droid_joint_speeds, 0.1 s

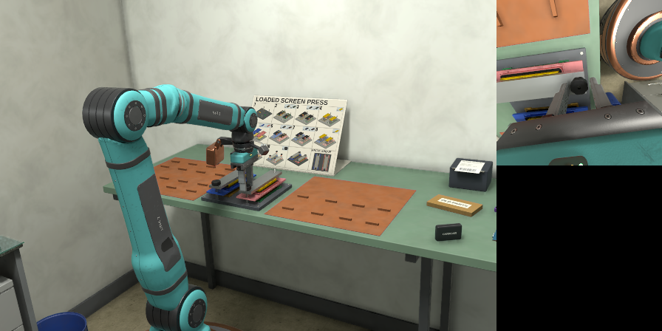R joints 18 -16 125 0 70 -94, 455 -126 77, 0 0 -100, -97 24 0, 40. Base. Camera -1101 -532 683, 92 23 -32, 22 -97 -7

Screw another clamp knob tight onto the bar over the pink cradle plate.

[0.01, 0.00, 0.00, 0.01, 0.01, -2.09, 0.64, 0.000, 0.000, 0.00]
